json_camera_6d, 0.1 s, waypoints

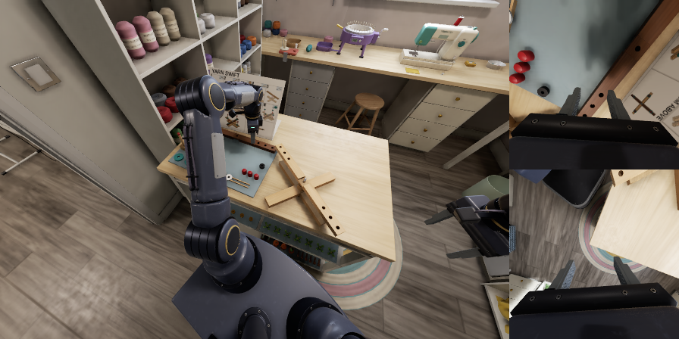R 470 169 423, 0 59 81, -7 -81 59, 70. L -10 -161 839, 0 59 80, -5 -80 59, 48. Base. Head 37 54. Camera 673, 0 -59 -81
{"right": {"position": [0.470, 0.169, 0.423], "rotation": [-0.997, 0.058, -0.042, -0.072, -0.807, 0.586], "gripper": 0.070}, "left": {"position": [-0.010, -0.161, 0.839], "rotation": [-0.999, 0.044, -0.030, -0.053, -0.803, 0.594], "gripper": 0.048}, "base": [0.000, 0.000, 0.000], "head": [0.651, 0.936]}

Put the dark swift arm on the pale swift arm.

{"right": {"position": [0.470, 0.169, 0.423], "rotation": [-0.997, 0.059, -0.041, -0.072, -0.803, 0.591], "gripper": 0.070}, "left": {"position": [-0.051, -0.188, 0.882], "rotation": [-0.951, -0.250, 0.185, 0.310, -0.765, 0.564], "gripper": 0.048}, "base": [0.000, 0.000, 0.000], "head": [0.641, 0.935]}
